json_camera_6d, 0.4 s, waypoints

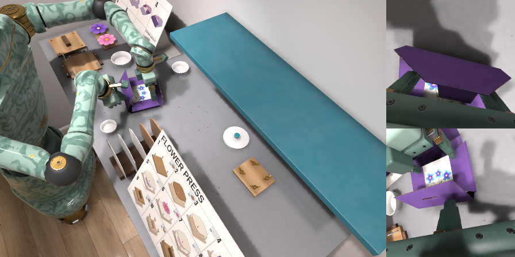R -280 -124 1025, 25 11 96, 33 93 -19, 0. L -187 -173 1110, -2 54 84, 36 79 -49, 103. Base. Camera 870, 5 -55 -83
{"right": {"position": [-0.280, -0.124, 1.025], "rotation": [0.912, -0.362, -0.194, 0.328, 0.926, -0.187], "gripper": 0.000}, "left": {"position": [-0.187, -0.173, 1.110], "rotation": [0.932, -0.293, 0.213, 0.362, 0.792, -0.492], "gripper": 0.103}, "base": [0.000, 0.000, 0.000]}

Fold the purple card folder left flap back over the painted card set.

{"right": {"position": [-0.274, -0.117, 1.018], "rotation": [0.921, -0.354, -0.164, 0.315, 0.923, -0.221], "gripper": 0.000}, "left": {"position": [-0.190, -0.181, 1.106], "rotation": [0.939, -0.276, 0.206, 0.344, 0.778, -0.526], "gripper": 0.104}, "base": [0.000, 0.000, 0.000]}
